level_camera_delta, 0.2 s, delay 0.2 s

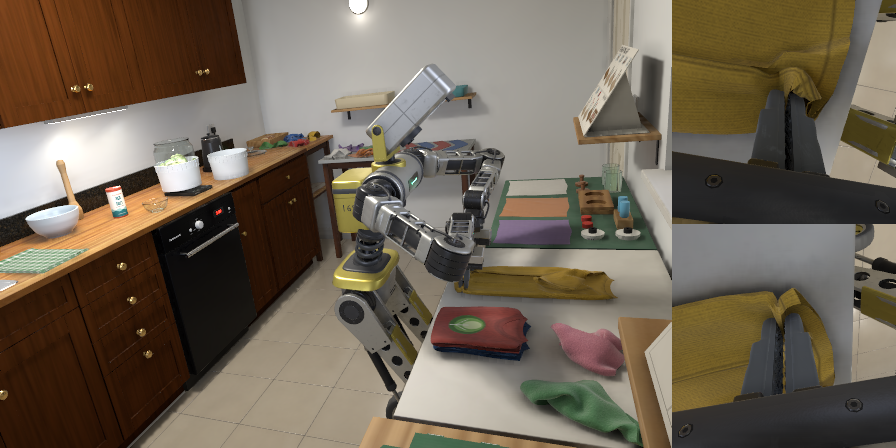R 284 676 1359, 2 97 24, -93 -7 36, 4. L 331 675 1466, -17 96 -22, -92 -8 39, 2. Base. Camera 1501, -4 31 95, 99 14 0

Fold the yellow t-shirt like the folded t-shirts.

R492479494502497513496 L496480511508504511498 B500500500
